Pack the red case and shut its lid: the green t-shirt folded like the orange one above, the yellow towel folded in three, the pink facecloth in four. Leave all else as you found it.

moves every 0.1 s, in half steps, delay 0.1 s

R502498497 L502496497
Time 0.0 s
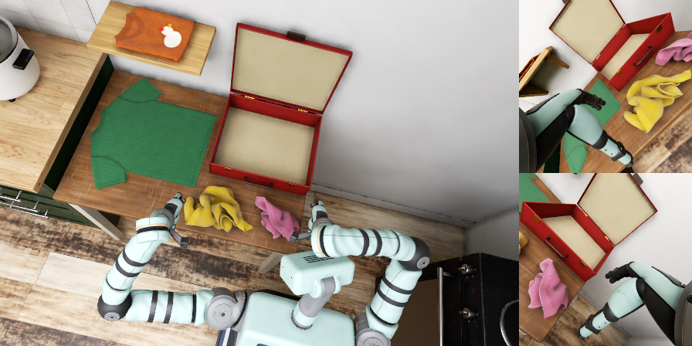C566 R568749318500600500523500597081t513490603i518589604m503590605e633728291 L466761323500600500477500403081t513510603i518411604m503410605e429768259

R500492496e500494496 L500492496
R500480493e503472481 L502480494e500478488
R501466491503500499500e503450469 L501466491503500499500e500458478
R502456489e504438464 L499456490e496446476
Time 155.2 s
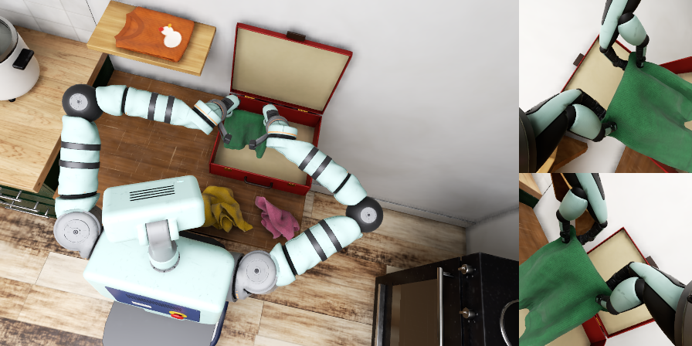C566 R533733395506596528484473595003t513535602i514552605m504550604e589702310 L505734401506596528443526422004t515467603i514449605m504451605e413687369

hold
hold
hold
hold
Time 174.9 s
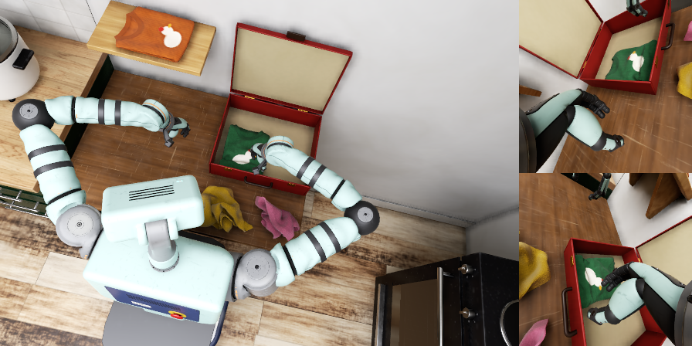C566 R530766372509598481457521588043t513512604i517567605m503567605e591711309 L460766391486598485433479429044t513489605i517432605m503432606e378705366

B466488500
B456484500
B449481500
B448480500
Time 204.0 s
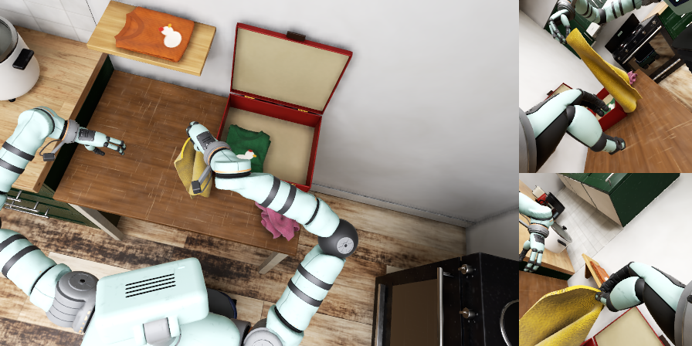C566 R479697356475588540454453575000t516538602i517546605m504545604e567691292 L415746366529596501404529497052t512493605i518428605m503428605e352726302

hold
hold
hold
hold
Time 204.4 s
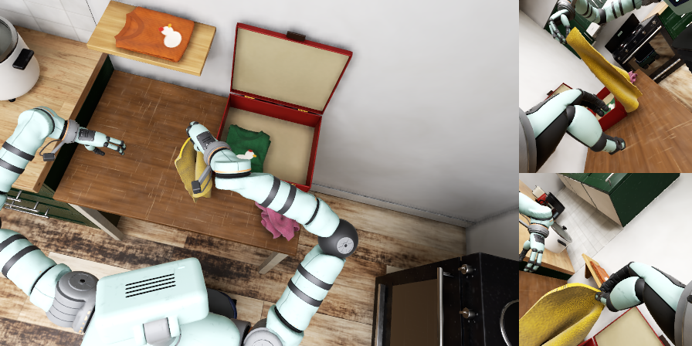C566 R479697356475588540454453575000t516538602i517546605m504545604e567691292 L415746366529596501404529497052t512493605i518428605m503428605e352726302

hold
R502496497499506502500 L503486495494492501500e502512504
R505492496498510503500 L505476496488484500500i500501500e502512504
R505492496495512504500 L507474497488480500500e502510504
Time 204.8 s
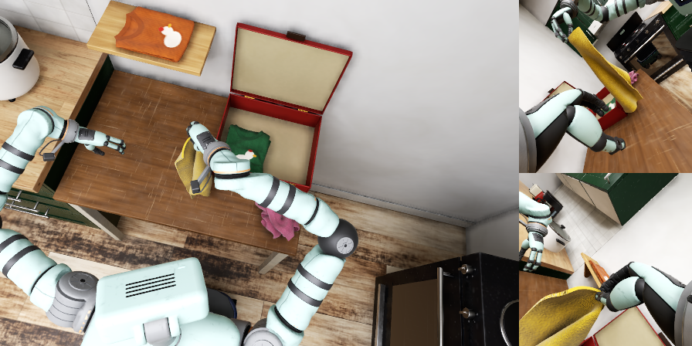C566 R480696356476588540457453577000t516538602i517546605m504545604e566690292 L416744366529596499405529490052t512493605i518428605m503428605e352727302

R505494496495512504500 L509474496487480501500t500499500m500501500e502504504
R505492496495512504500 L509472496487480501500t501500500e502494504
R505492496495514504500 L509472496488480500500t500499500
R503492495495514504500 L509472494488480500500
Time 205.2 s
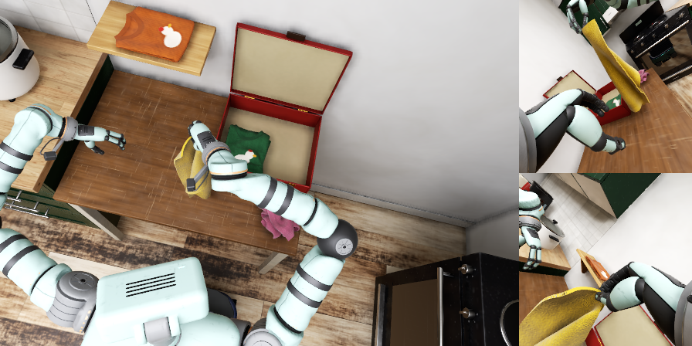C566 R480696356477589539467455583000t516538602i517546605m504545604e565688291 L417738366529595494407527473051t513493605i518429605m503429606e352725302

R503492495495512504500 L509474494488480500500
R505492496495512504500 L510474495487480501500
R505494496495512504500 L512472496487482501500
R505494496495512504500 L512472496488482500500i500501500
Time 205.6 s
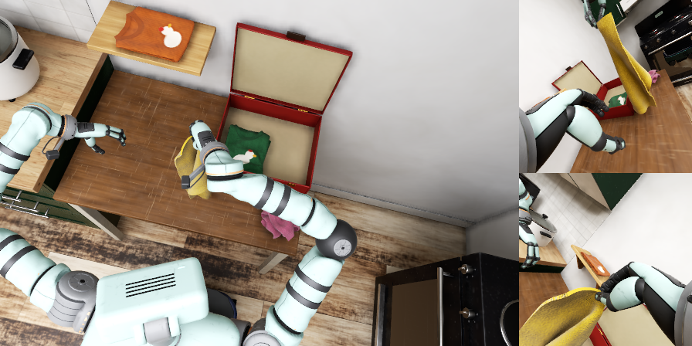C566 R481695355477590537475457587000t516538602i517546605m504545604e564686290 L419734365530595490412523459051t513492605i518429605m503429606e352722301

R505494496495512504500 L512472496488480500500
R503494495494514501500 L510472495487480499500
R503492495493514503500 L510472495488480500500
R504492498495512504500 L513472494487480501500t500499500m500501500
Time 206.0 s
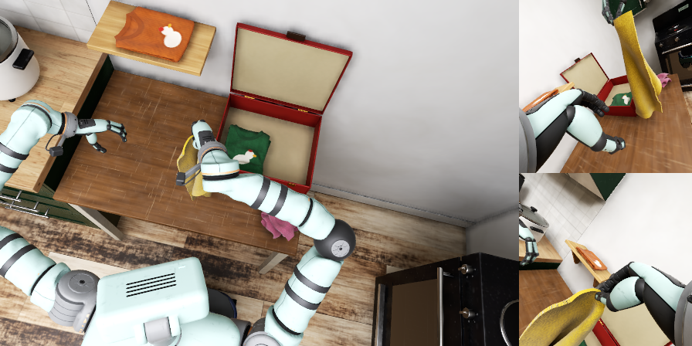C566 R481694355479591535486462591000t516538602i517546605m504545604e561682289 L421728364532593485420518442050t512492605i518430605m503429606e353718301

R505494496495512504500 L513470494487480501500
R505496496495512504500 L513472494488482500500t500495500i500503500m500502500
R505494496495512504500 L513472494488482500500t500499500i500501500m500501500
R505494496497512505500 L513472494490480496500
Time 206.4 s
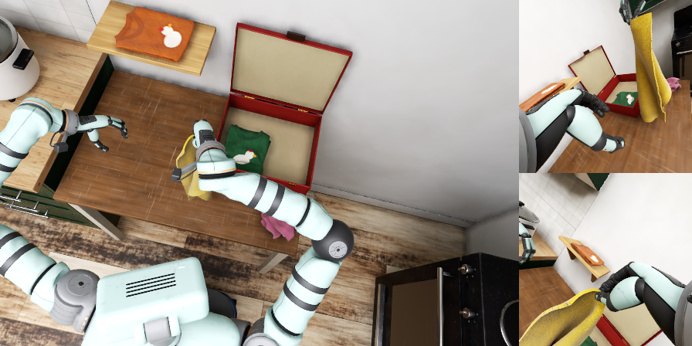C566 R482694355479592533495465594000t516538602i516546605m504545604e559680288 L424722364534592480430511430046t513490605i517431605m503430606e354715302

R504496498497512505500 L513470494493480493500
R503494495496510507500 L514470492492480490500
R505494496496510507500 L514472492492480490500
R507496497497510505500 L515472491495480490500
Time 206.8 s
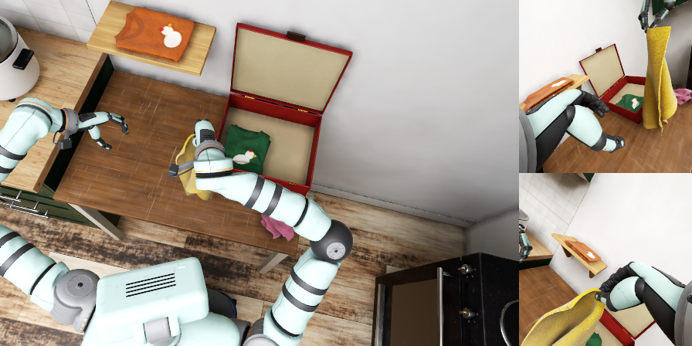C566 R483693355478592532505468595000t516538602i516546605m504545604e558678288 L427716363543588480442510419047t513490605i518431605m503430606e354712301

R505496496497510505500 L517470492495480490500m500501500
R503494495496510507500 L518470490493482489500
R505494496496510507500 L518470490493482489500t500499500i500501500
R504496498496510507500 L518470490495480490500
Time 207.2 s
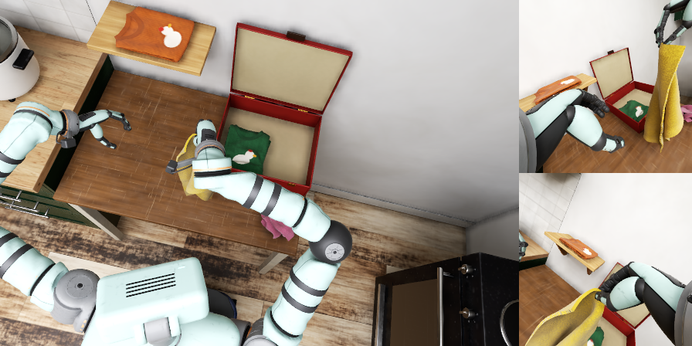C566 R483693355476592531513471595000t516538602i516546605m504545604e557677287 L431710362553583483456510411047t512491605i518431605m503431606e353710299

R504496498496510507500 L519470488495480490500
R505494496497512505500 L519470488493480489500
R505496496497512505500 L519472488492480490500
R505496496496510507500 L522470488494480491500
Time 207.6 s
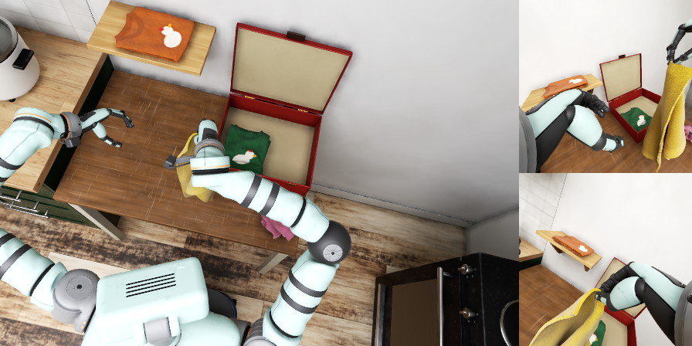C566 R484693355474592530522475594000t516538602i516546605m504545604e556675286 L435704360561578488471508405046t513490605i517432605m503431606e353707298

R505496496496510507500 L522470488495480490500t500499500i500501500m500501500
R505496496496510507500i500481490 L522470488493482489500
R505496496497510505500 L523470486493482489500
R505496496497510505500 L525470487493480489500
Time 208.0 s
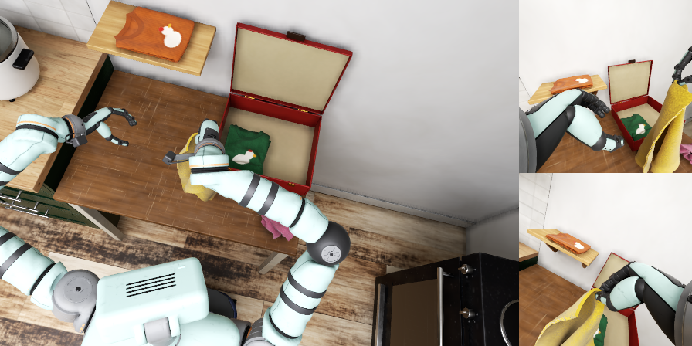C566 R484692355472591530530479593000t516538602i517546605m504545604e555674286 L439699358568573493484505401045t513489605i517432605m503432606e354706299

R503496495496510507500 L525468487495480490500
R503496495496510507500 L525468487495480490500
R504496498495510504500 L523472486494482491500
R504496498498506503500 L515480491496488495500
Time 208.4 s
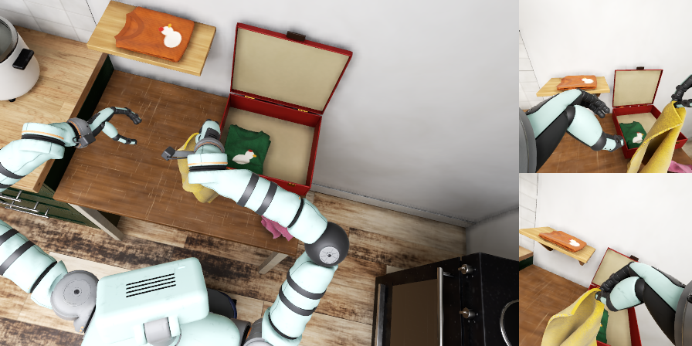C566 R485692354470591529538483591000t516538602i517546605m504545604e554673285 L445692356574567501500501400044t513489605i517432605m503432606e357704302

L506490494499496497500
hold
hold
hold
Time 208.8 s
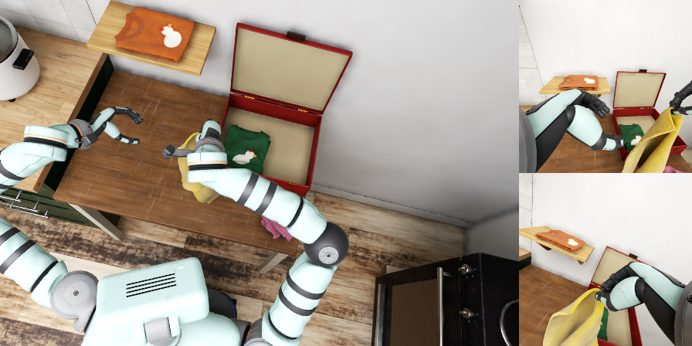C566 R485692354470591529539484591000t516538602i517546605m504545604e553673285 L446691356575566502503500400044t513489605i517432605m503432606e358703303

hold
hold
hold
hold
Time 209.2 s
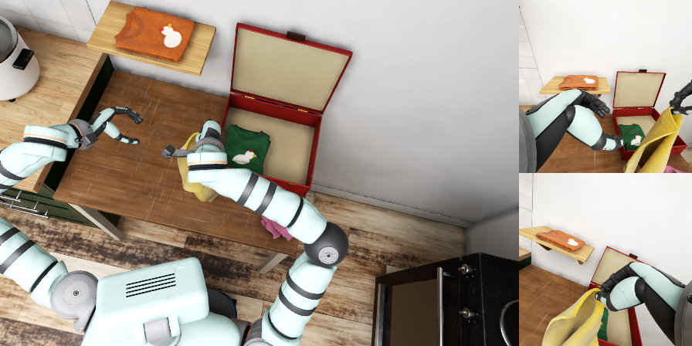C566 R485692354470591529539484591000t516538602i517546605m504545604e553673285 L446691356575566502503500400044t513489605i517432605m503432606e358703303

hold
hold
hold
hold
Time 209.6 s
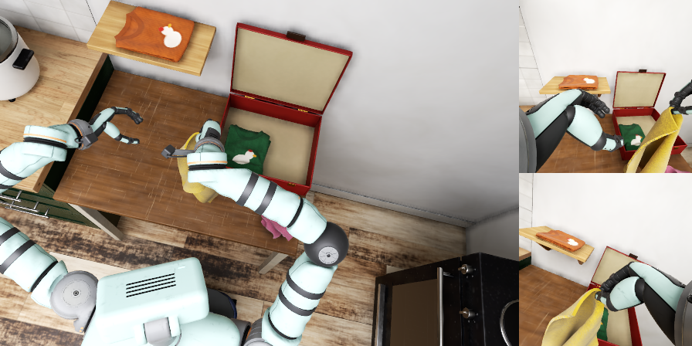C566 R485692354470591529539484591000t516538602i517546605m504545604e553673285 L446691356575566502503500400044t513489605i517432605m503432606e358703303

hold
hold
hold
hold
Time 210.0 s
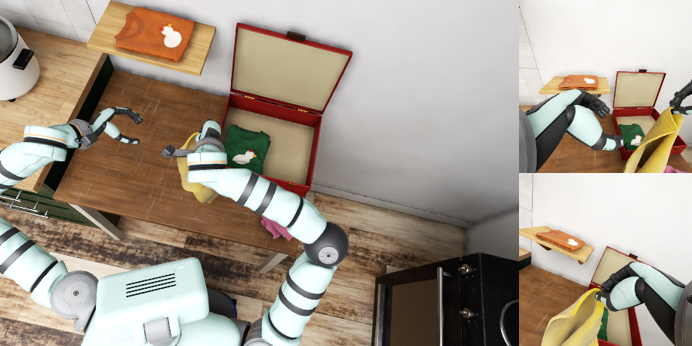C566 R485692354470591529539484591000t516538602i517546605m504545604e553673285 L446691356575566502503500400044t513489605i517432605m503432606e358703303

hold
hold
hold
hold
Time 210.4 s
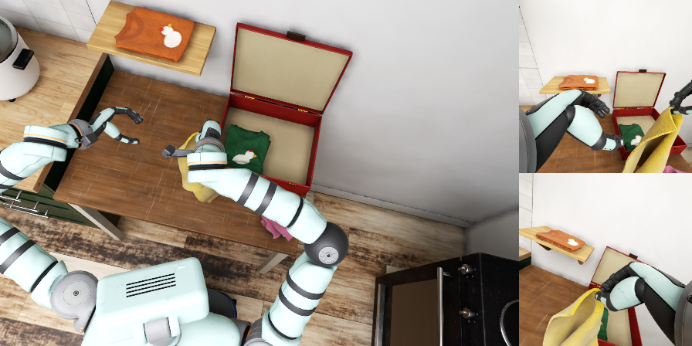C566 R485692354470591529539484591000t516538602i517546605m504545604e553673285 L446691356575566502503500400044t513489605i517432605m503432606e358703303

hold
R496498495497498498500 L487502506502508508500
R493496493493496496500 L471508515505516515500
R490496494494496494500 L466510521505518515500
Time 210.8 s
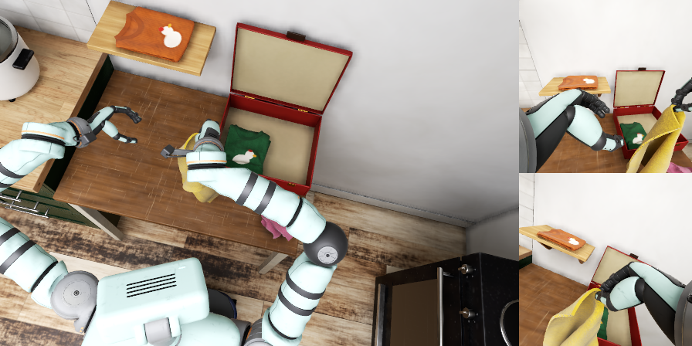C566 R484692354471592527538485591000t516539602i517546605m504545604e553673285 L443692357573569500499501400044t513489605i517432605m503432606e357703303

R490496494494496494500 L467510519505518515500
R491496492493496493500 L468508517505516518500
R493496493494498494500 L468508517507516519500
R493498493494496494500 L468508517506518516500
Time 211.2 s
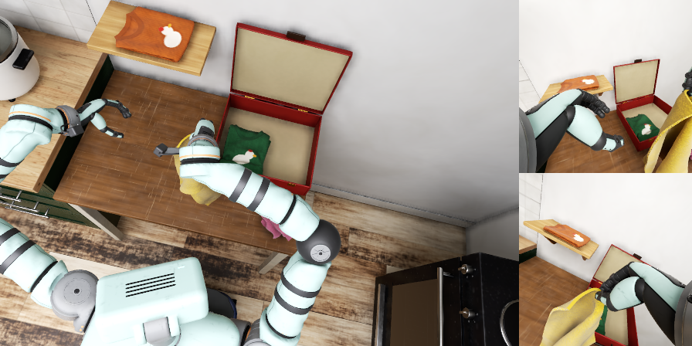C566 R481692353475595521534488593000t516539602i517546605m504545604e548672286 L434695362562578493483505402044t513489605i517432605m503432606e357705303

R491496492494496494500 L468510517506518516500
R490496494494496494500 L468510517505516518500
R490496494494496494500 L468508517505516518500
R491496492494496494500 L468508517505518518500
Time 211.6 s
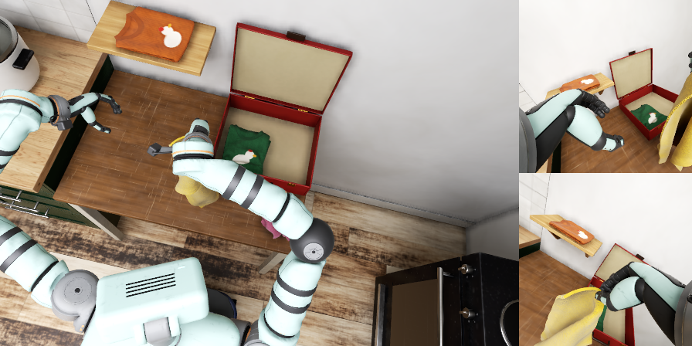C566 R479692352479596516531491595000t516539602i517546605m504545604e546671287 L427698366552585489471505404044t513489605i517432605m503432606e357706304

R491496492493496496500 L469510518505518518500
R493496493493496496500 L469510518506516516500
R493496493494496494500 L469510516506516516500
R490496494493498493500 L469508516505518518500
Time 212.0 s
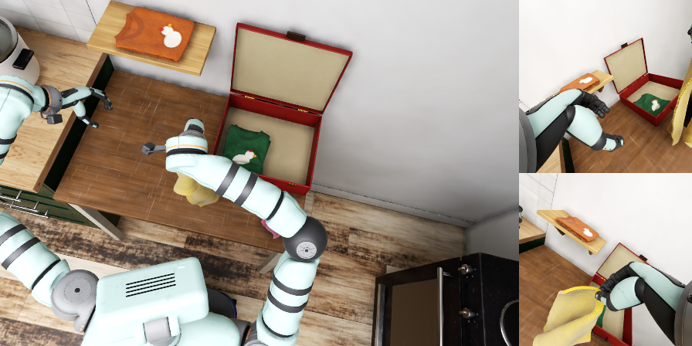C566 R477692351483598510528495596000t516539602i517546605m504545604e541671287 L418702372538592487456505410044t513489605i517432605m503432606e360708308

R490498494493496493500 L468508517505518518500
R491498492494496494500 L468510517506516516500
R491496492494496494500 L468510517505516518500
R491496492494496494500 L469510516505518518500
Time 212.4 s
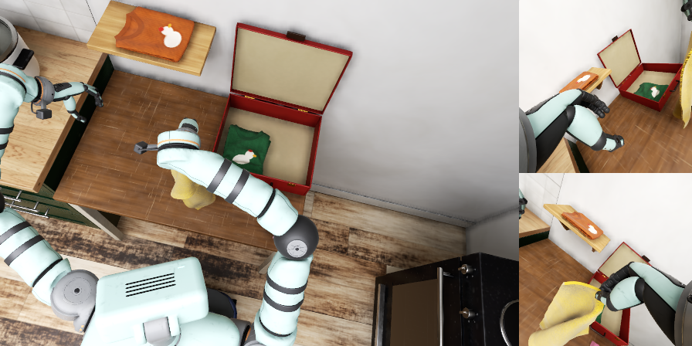C566 R475692350487599505525498597000t516539602i517546605m504545604e537671288 L411704376526596486446503416044t513489605i517432605m503432606e362708310

R493496493496496495500 L471508515506516516500
R496496495497498498500 L483504508505510510500
hold
hold
